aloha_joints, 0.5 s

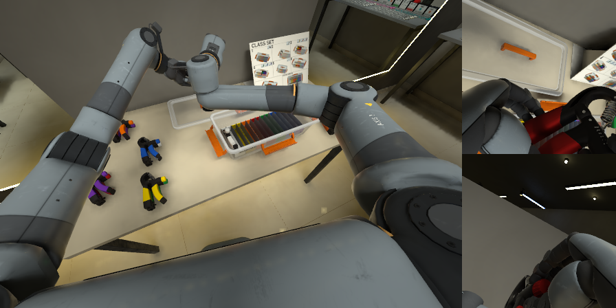R joints 71 41 -73 95 -2 -85 113, 728 -65 379, 73 -4 -68, 60 -45 66, 15, tips 18 29 123, 25 61 125, 6 60 125, -13 42 57. L joints 65 23 -28 59 82 -74 86, 723 -27 313, -24 -94 -23, -60 -5 80, 61, tips 18 -7 123, 27 -83 125, 6 -86 125, -14 -43 56. Torso joints 672. Base. Camera 120 -15 655, 55 -11 -83, -20 -98 0
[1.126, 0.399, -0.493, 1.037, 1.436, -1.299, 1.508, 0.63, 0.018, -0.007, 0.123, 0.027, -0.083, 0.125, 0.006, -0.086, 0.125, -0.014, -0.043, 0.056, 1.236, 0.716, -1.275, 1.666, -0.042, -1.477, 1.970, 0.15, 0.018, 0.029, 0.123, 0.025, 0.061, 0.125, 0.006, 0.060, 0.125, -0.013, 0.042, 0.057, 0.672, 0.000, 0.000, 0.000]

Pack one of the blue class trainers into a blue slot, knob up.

[1.123, 0.478, -0.445, 0.983, 1.483, -1.385, 1.246, 1.00, 0.017, 0.011, 0.123, 0.029, -0.104, 0.124, 0.006, -0.104, 0.124, -0.013, -0.040, 0.066, 1.228, 0.749, -1.264, 1.693, -0.017, -1.447, 1.936, 0.00, 0.021, 0.060, 0.111, 0.024, 0.043, 0.118, 0.006, 0.044, 0.117, -0.013, 0.041, 0.057, 0.672, 0.000, 0.000, 0.000]
